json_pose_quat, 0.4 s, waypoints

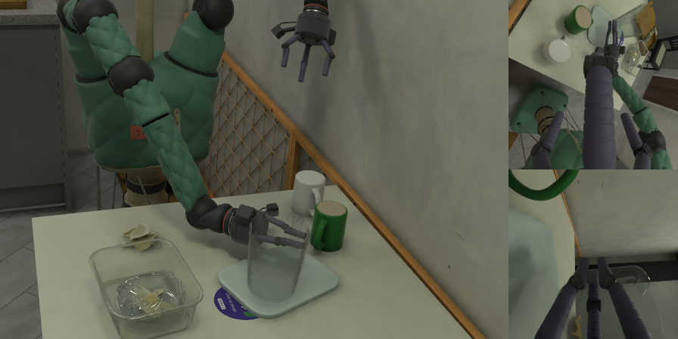R 751 181 88, 75 66 8, -40 35 85, 16. L 419 301 334, 51 -33 -79, 75 -28 60, 102. Camera 1793 -345 867, -82 32 -47, 33 94 8
{"right": {"position": [0.751, 0.181, 0.088], "rotation": [0.472, 0.098, 0.672, 0.562], "gripper": 0.016}, "left": {"position": [0.419, 0.301, 0.334], "rotation": [0.296, 0.789, 0.523, 0.128], "gripper": 0.102}}

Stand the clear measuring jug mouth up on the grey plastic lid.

{"right": {"position": [0.748, 0.177, 0.067], "rotation": [0.477, 0.098, 0.672, 0.557], "gripper": 0.000}}
